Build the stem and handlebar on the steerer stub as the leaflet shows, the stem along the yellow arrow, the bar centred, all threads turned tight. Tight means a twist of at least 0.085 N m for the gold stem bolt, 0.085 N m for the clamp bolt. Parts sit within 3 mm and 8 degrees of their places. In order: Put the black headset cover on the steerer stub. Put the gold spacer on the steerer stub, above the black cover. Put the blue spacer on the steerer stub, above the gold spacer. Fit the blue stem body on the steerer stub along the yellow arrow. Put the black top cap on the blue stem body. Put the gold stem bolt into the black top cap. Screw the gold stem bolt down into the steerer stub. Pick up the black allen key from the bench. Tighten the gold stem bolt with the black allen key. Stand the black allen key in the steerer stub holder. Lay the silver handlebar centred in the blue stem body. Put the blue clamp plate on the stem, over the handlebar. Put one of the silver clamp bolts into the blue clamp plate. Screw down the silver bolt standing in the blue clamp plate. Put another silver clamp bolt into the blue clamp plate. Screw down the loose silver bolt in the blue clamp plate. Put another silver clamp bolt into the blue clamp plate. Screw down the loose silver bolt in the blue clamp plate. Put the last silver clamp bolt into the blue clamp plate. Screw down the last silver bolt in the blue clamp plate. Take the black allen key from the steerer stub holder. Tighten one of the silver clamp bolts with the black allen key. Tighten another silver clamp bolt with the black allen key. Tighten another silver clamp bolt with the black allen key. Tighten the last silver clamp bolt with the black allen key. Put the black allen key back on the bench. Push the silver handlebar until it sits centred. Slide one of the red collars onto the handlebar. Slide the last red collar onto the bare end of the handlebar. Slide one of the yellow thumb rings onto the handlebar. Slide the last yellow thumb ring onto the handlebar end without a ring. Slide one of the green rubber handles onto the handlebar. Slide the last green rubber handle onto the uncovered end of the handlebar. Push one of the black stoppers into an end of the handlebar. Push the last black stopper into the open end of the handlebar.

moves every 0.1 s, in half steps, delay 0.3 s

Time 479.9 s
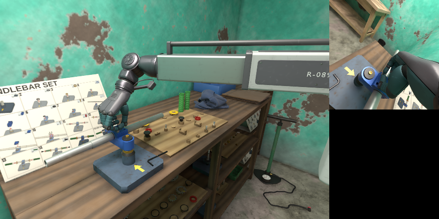C521 R462574391501600499443499418000t518537603i520554603m507536586r492531577l482532570e498522408

R504500502501610501500t501504498m500498496r500499496l502500496
R506500500501610501500m500499496r500499496l501499496
R504500499501610501500m500499496r500499496l501499496
R503502497501610501500m500499496r500499496l500499496
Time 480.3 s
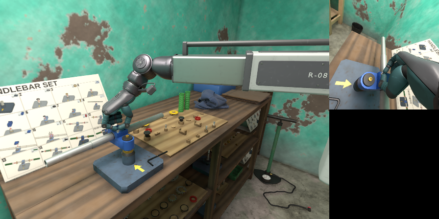C521 R463574392502600499403502478000t518538604i520555603m507534581r492530573l483531564e512521395

R501502499501610501500m500499496r500499496
R500502497503610500500m500499496r500499496
R500502497504610499500m500499496r500499496l501501498
R499502499501610499500
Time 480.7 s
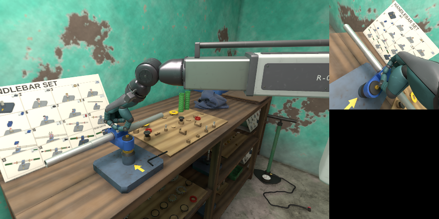C521 R464574392502600498413502548000t517538604i520555603m507533577r492529569l483530560e514521380

R497502500501610499500m500500497r500500497
R497502500503610497500
R497502500502610496500
R496502501500610497500
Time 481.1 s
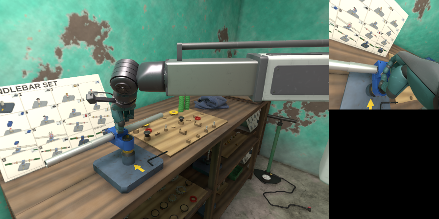C521 R464574391500600498487502599000t517538604i520555603m507532572r492528566l484531557e496522363

R496502501500604497500t501503498i500497498m500500499
R497500503500564497500t500501499i500499499r500500499
R498500504500522497500t500499500i500501500m500500501r500500501
Rm500500501r499500500
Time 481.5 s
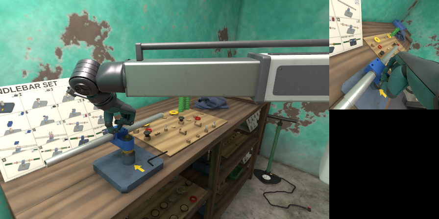C521 R464574391500600499556501583000t517538604i520555603m507532571r493528565l484531557e479522363

Rt500498500r500500499
Ri500501500r500500499
Rt500496501i499503501m500500501r501500500l500500501
Rt501496501i499506501m500501508r499500503l499500506
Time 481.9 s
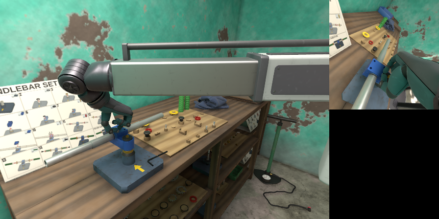C521 R464574391501600500571499571000t517537604i520556603m507532571r492528566l484531557e471522366

Rt501498500m500502507r499502506l500499507
Rm500501506r499502507l499501509
R500500503499494501500m500501503r499501506l500501505
R500500503499454501500m500501503r499501506l500501503
R501500504499412501500m500501503r500501503l500501502
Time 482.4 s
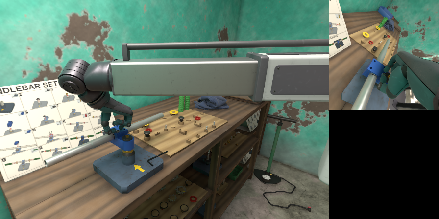C521 R464574391502600499571499571000t517533604i519561604m507533578r492529571l483530562e471522366

R504498504500394500500m500501503r500501502l500501502
R503498503501390501500m500501503r500501501l500501504
R500500503500390503500m499501503
R501500504500390503500m499501503
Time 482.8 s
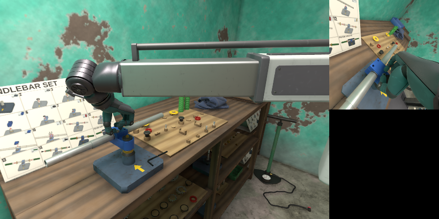C521 R464575391502600498534501594000t518534604i519562604m507534581r491531577l482531567e485522362

R501498504500390503500m500501503
R500498506499390501500
R498498504497390503500m500501502
R498498504498390504500
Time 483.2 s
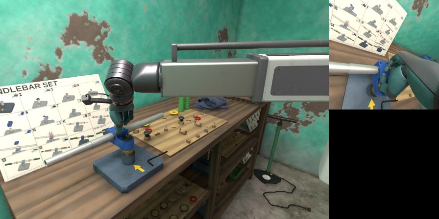C521 R464575392502600499453502588000t518534604i519562604m506535585r491532578l482532570e506522368

R498498504498390504500
R498498504497390503500
R497498503496390501500
R497498503496390501500
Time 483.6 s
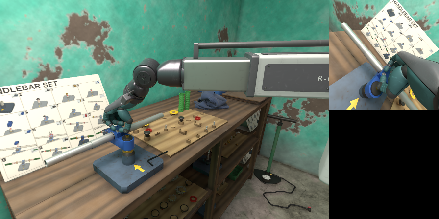C521 R463575392503600500403503524000t518534604i519562604m506536587r491532578l482532570e514522385

R497498503496388501500
R497496503496396501500
R497496503496436501500
R500498503497478500500
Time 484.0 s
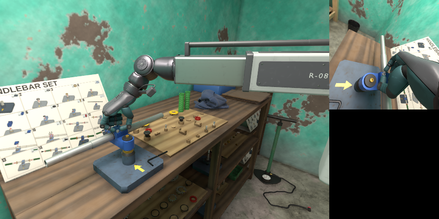C521 R463575391502600501412502453000t518534604i519562604m506536587r491532578l482532570e508522399

hold
hold
Rt500502500i500499500
Rt500505500i500496499
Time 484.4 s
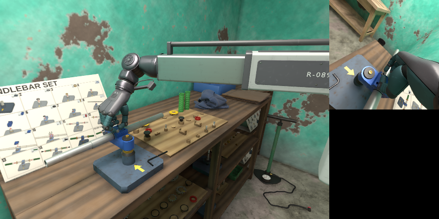C521 R462574391500600499445500417000t518534604i519562604m506536587r491532578l482532570e498522408

hold
Ri501496499
Rt500501500i501496499
Rt500497500i501496499
Ri500496499
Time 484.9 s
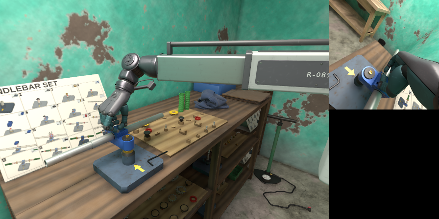C521 R462574391501600499444500417000t518537604i519559604m506536587r491532578l482532570e498522408

Rt500501499i500499500m500500499
R501500501500506500500t500505498i500497499m500499496r500499496l500500498
R501500504500546500500t501506497i501497498m500498496l501499496
R504500504499588499500t501506498i501496498m500498496r500499496l502499496
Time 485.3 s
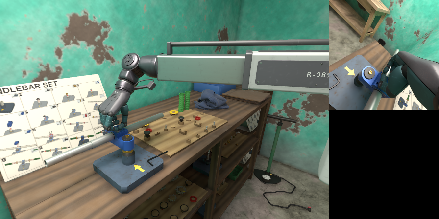C521 R462574391501600499444500417000t518535604i520554603m506536587r491532578l482532570e497522408

R506500503500606500500m500498496r500499496l502500496
R504500502501610501500m500498496r500499496l501500496
R504502502501610501500i500495497m500499496r500499496l501499496
R503502500501610501500m501499496r500499496l501499496
